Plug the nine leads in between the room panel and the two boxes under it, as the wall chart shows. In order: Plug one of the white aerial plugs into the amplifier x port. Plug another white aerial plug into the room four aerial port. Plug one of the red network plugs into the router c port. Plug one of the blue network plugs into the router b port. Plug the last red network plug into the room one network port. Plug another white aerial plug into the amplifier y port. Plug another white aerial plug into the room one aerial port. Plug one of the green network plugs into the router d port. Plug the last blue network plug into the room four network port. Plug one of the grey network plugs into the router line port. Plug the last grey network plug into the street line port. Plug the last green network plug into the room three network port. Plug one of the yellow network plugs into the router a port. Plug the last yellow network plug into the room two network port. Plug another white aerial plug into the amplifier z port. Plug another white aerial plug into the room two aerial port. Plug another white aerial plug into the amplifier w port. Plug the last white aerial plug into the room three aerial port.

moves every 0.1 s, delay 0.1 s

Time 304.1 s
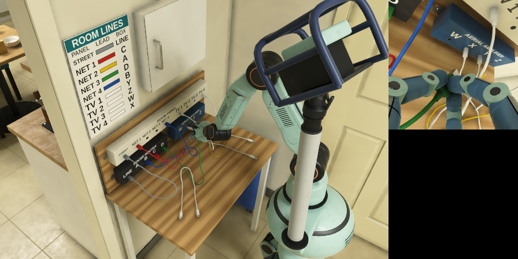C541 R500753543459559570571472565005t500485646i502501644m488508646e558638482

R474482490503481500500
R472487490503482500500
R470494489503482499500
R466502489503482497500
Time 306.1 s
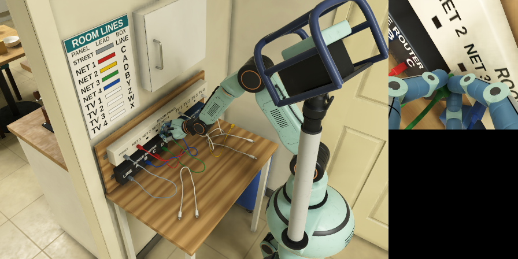C541 R463750537427554543523460589005t500485646i502501644m488508646e551644487

R497500503
R498501503
R498501503
R498501502
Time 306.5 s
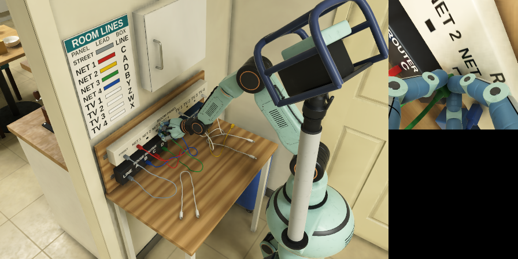C541 R461750539427553543523460588005t500485646i502501644m488508646e550645488

R498500502
R496500503
hold
R497501502
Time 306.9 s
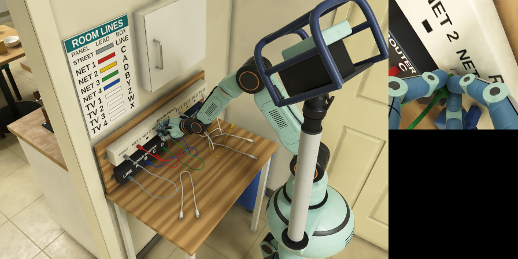C541 R461750539427553543523460588005t500485646i501500644m488508646e550645488

hold
hold
hold
hold
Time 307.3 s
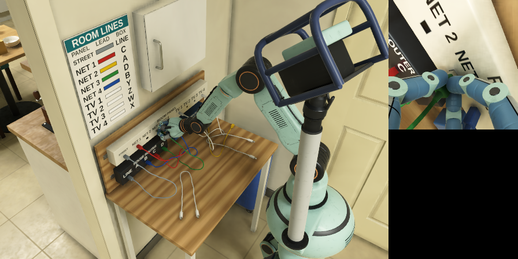C541 R460750540427553543523460588005t500485646i501500643m488508646e550645488

R497502502t500510495m513492492
R496503503
R496503503
R496503503
